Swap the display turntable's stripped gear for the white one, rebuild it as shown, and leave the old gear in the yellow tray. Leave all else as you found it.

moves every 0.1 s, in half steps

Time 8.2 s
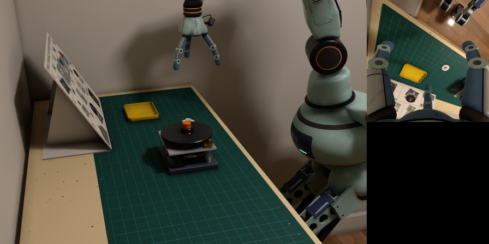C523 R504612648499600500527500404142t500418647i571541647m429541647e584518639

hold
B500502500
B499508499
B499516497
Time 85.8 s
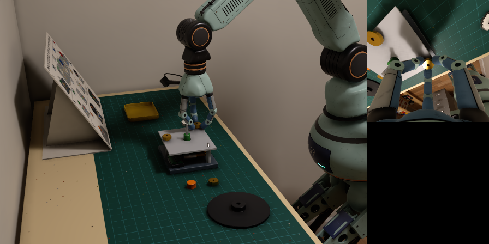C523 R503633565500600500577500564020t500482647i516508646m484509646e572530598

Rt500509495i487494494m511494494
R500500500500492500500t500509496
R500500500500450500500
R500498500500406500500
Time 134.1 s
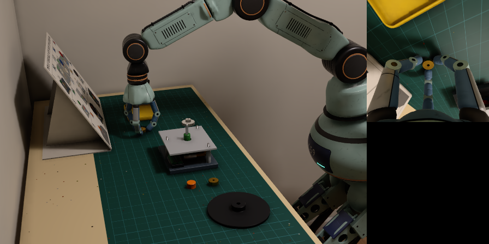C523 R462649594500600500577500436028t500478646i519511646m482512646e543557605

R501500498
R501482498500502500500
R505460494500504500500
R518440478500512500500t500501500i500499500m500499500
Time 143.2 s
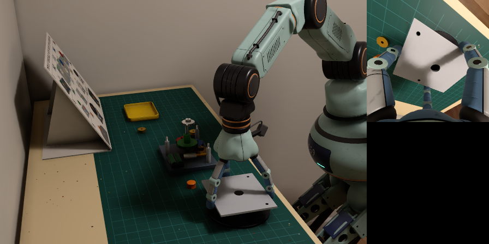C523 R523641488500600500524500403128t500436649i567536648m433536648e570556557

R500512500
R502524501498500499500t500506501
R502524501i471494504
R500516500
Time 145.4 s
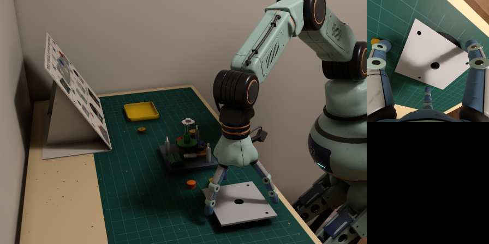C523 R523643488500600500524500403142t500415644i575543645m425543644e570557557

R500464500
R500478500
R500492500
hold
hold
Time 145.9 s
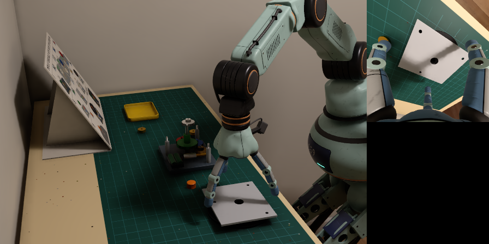C523 R523639488500600500524500403142t500415644i575543645m425543644e570555558

hold
Rt500501501i499499500m501499501
Rt500502502i497499501m503499502
Rt500503502i497498501m503498502
Ri497499502m503498502
Ri498499501
hold
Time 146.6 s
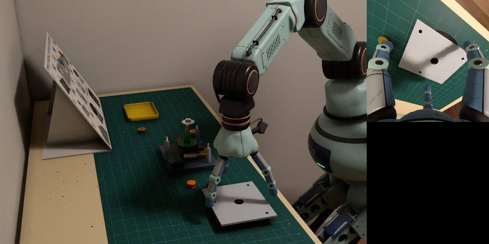C523 R523639488500600500524500403142t500418647i571541647m429541647e570555558

hold
hold
R495482512500504500500t500512500i490494500m510494500
R487464528502508501500
R474456554500514500500t500511500i490494500m509495500
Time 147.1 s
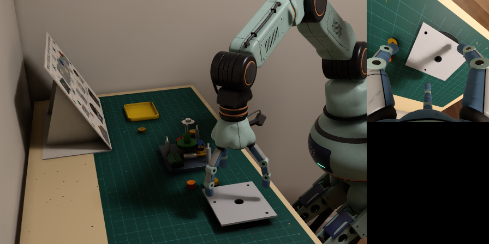C523 R521634492500600500520500402126t500429647i561535647m438535647e570552560

R464460576500518500500t500507499i491495499m509495499
R458464590500522500500t500506500i490494500m509495500
R457468594500524500500t500505500i490494500m509495500
R456474595501524498500t500506500i489494500m510494500
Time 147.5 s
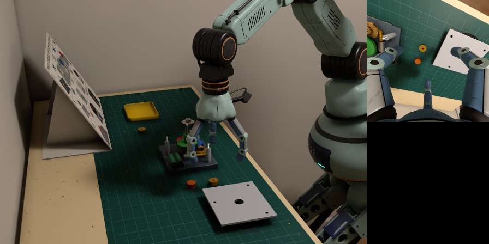C523 R513627510500600499505499400107t500435647i551530647m447530647e570543572

R456478598503524500500t500507500i490494500m510494500
R456482598502524501500t500508500i490494500m510494500
R456486595500524500500t500508500i490494496m510494498
R456490595501522498500t500509500i490494492m510494494
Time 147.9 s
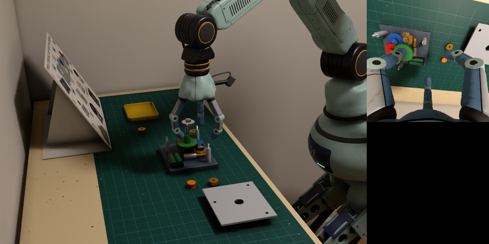C523 R504623531500600499486499401083t500445647i539523646m459523646e569537584

R459496588503518500500t500509500i488493487m510494490
R467506571502514501500t500509499i490494490m511494488
R478512549502510501500t500512493i490495494m510495491
R488508524t500512490i491495498m510495496
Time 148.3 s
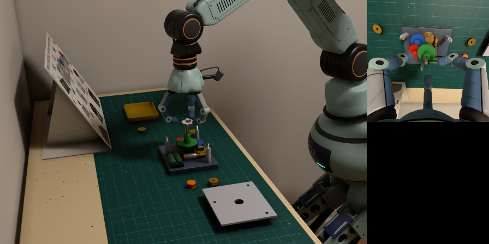C523 R497624548500600500475500403050t500460643i524514633m474515633e568535590

R498504506t500512488i495497499m509495499
Rt500511492i495497500m505497500
R500500500t500508496m504498500
Rt500507499i498499500
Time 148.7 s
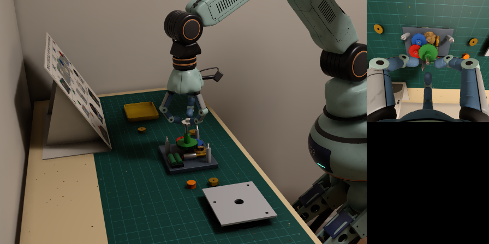C523 R497624548500600500475500403032t500472633i519511633m481511633e567535590

Rt500505500
Rt500505500
hold
R500514500
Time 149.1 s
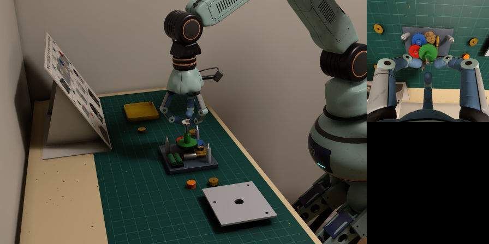C523 R496625548500600500475500403027t500478633i518511633m482511633e567535590

R500534500500502500500t500501500
R498544499
R500542500
R500534500
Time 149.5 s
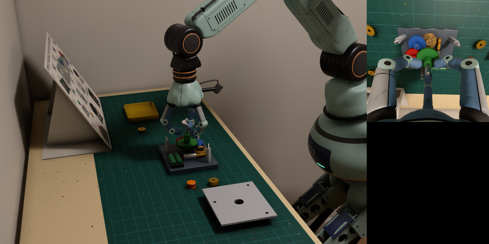C523 R496634548500600500474500403026t500479633i518511633m482511633e565537589

R500524500t500504500i497498500m503498500
R500516500t500505500i495497500m505497500
R500510500t500505500
Rt500504500i495497500m505497500
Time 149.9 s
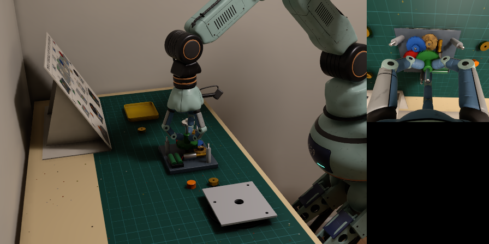C523 R496637548500600500474500403017t500484633i514508633m486508633e564538588

R500502500t500504500i495497500m505497500
Rt500500499i499499499m501499499
Rt500502497i495497496m505497496
Rt500506495i491494492m509495492
Rt500509494i487493490m512493490
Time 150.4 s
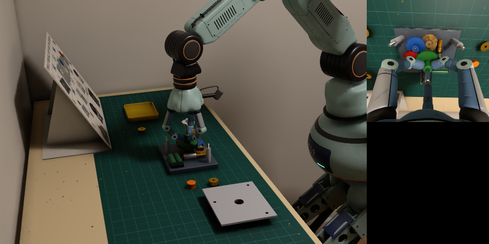C523 R496637548500600500474500403013t500484632i513507632m488507632e564539588

R500498500i488493491
R500486500m511494492
R500470500
R500446500
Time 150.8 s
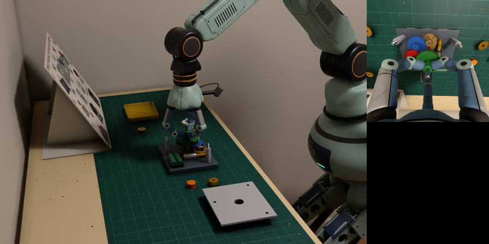C523 R496634548500600500474500403012t500485632i512507632m489507632e565538589

R500424500
R499412502
R498404506
R495412516
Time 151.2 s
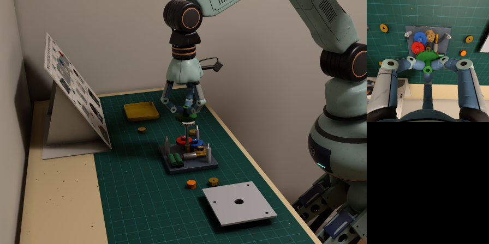C523 R496615548499600500475500403012t500485632i512507632m489507632e569533592

R492428529
R485462547
R481494562
R477528572
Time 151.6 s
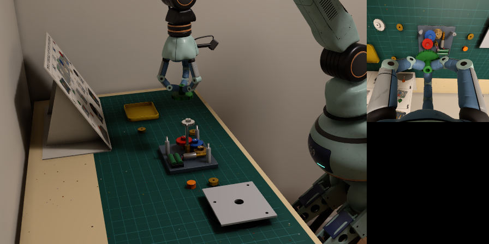C523 R493606558500600500474500403012t500485632i512507632m489507632e571531596

R479552573
R481568567
R483576561500500500500
R484580554
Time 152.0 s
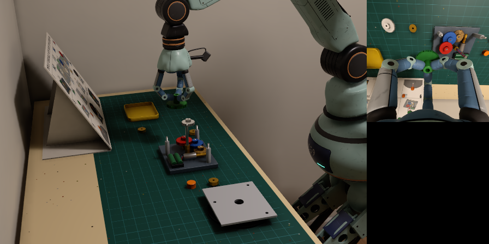C523 R489620573500600500475500403012t500485632i512507632m489507632e568532600

R485584550
R489582542
R492578535
R495568525
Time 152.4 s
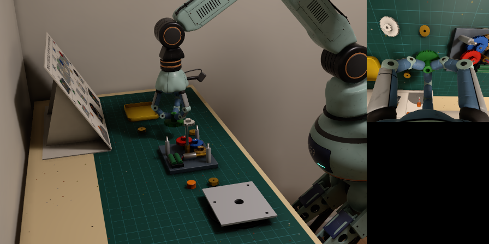C523 R487638583500600500475500403012t500485632i512507632m489507632e562536602

R497550513
R499532504
R500522500500500500500
R500516500
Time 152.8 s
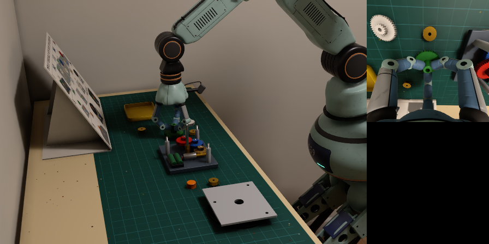C523 R486646584500600500475500403012t500485632i512507632m489507632e558539602

R500510500t500507496i490493493m509494494
Rt500503498i496497497m504497497
R500498500t500499500i501500500m499500500
Rt500497500i502501500m498502500
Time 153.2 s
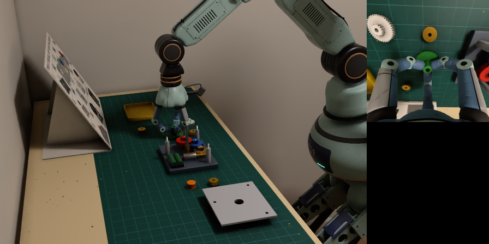C523 R486648584500600500475500403014t500484632i513507632m488507632e558540602

Rt500496500i504502500m496503500
hold
Ri503502500m497502500
Rm498501500
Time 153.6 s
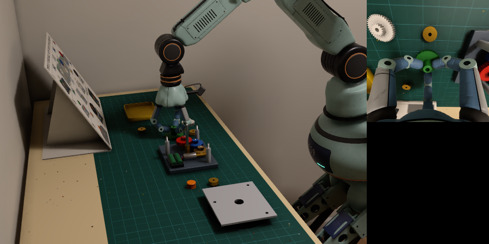C523 R486648584500600500475500403022t500480632i517509632m484510632e558540602

Rm498501500
hold
hold
R501480498
R502458494
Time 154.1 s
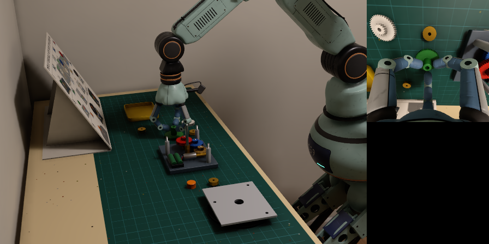C523 R486644584500600500475500403024t500480632i518510632m483510632e559539602

R507440475t500503499i496498498m503498498
R514434455t500500501i499500500m499500500
R518434437t500503499i495498498m504497498
R521442427t500499501i501501501m500500501
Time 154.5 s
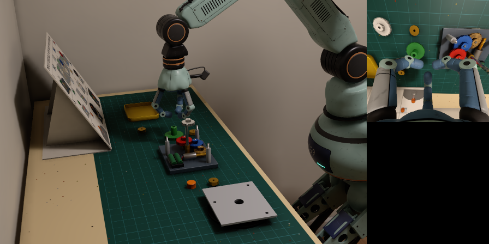C523 R490631573500600500475500403019t500482632i515509631m484509631e565535600

R522452422
R522464425t500499501
R519480438i501500501
R513496456
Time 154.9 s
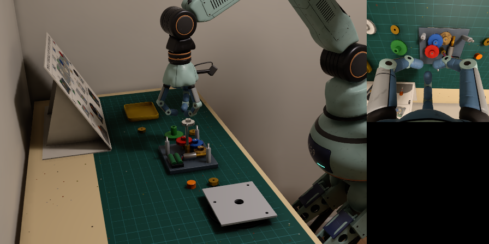C523 R494624558500600500475500403022t500481633i516510633m484509632e568534595

R506502477
hold
R500500500
hold
R500504500
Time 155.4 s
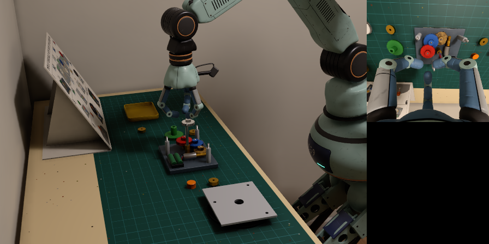C523 R494624557500600500475500403022t500481633i516509633m484509632e567534594

R500518500
R500534500
R500550500
R500558500
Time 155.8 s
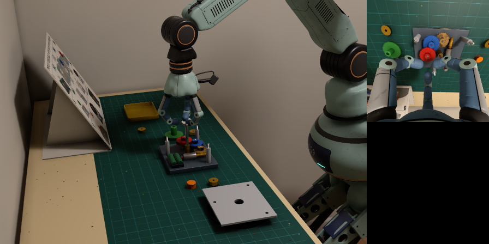C523 R494631556500600500475500403022t500481633i516509633m484509632e566536593

R500552500
R500538500
R502528501
R502520501t500505500i495497500m504498501
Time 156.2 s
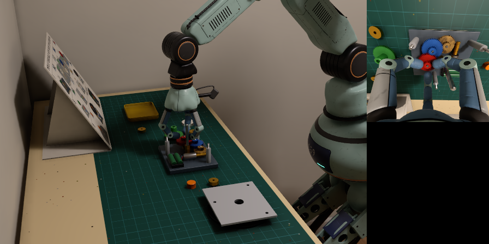C523 R494640557500600500475500403022t500481633i516509633m484509632e563538592

R500512500
R498508499t500505500m504498500
Rt500504500i495497500m505497500
Rt500499500i499500500
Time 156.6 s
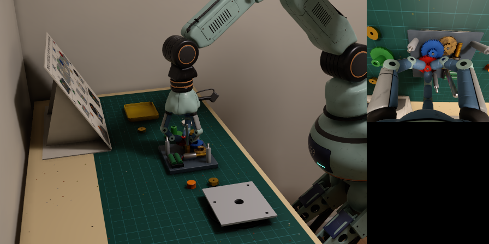C523 R494642557500600500475500403011t500486633i512507633m488507633e562539591

Rt500500499i498499499m501499499
Rt500504497i494497496m505497496
Rt500507495i491495493m508496493
Rt500508496i490495493m509495494
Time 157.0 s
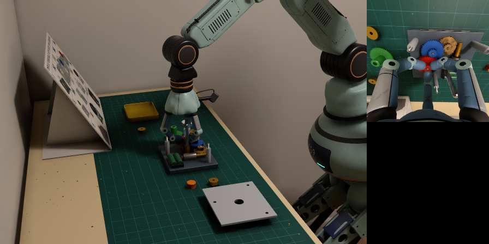C523 R494642556500600500475500403010t500486632i511506632m489506632e562539591

R500498500t500507496
R500484500
R500466500t500506496i491494494m508495494
R499444502500504500500
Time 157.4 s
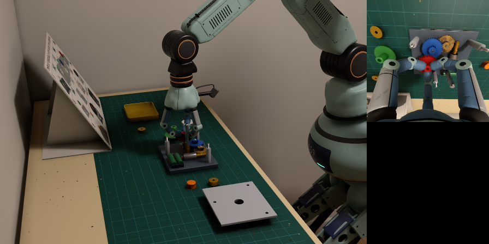C523 R494639557500600500475500403010t500487632i511507632m489506632e563538592

R493426505500508500500
R480422518500514500500
R468432530501516498500
R450458545501518498500
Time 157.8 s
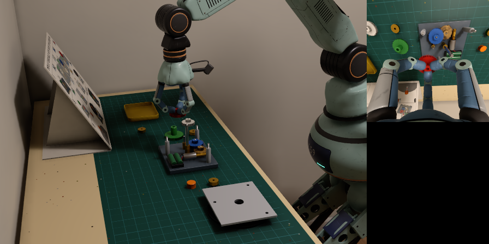C523 R489621562500600500464500407010t500487632i511507632m489506632e566535595

R437488555500520500500
R435520558500522500500
R438544557502524501500
R445562551502522501500
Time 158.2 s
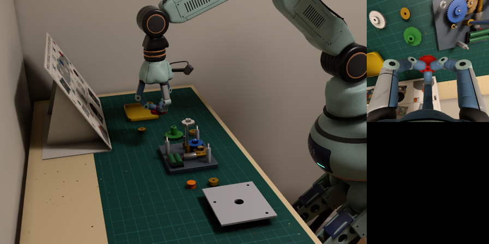C523 R476627574500600500449500414010t500487632i511507632m489506632e557542598

R456574541502520501500
R466582532500520500500i492493493
R478578521499516502500
R488560511500512503500
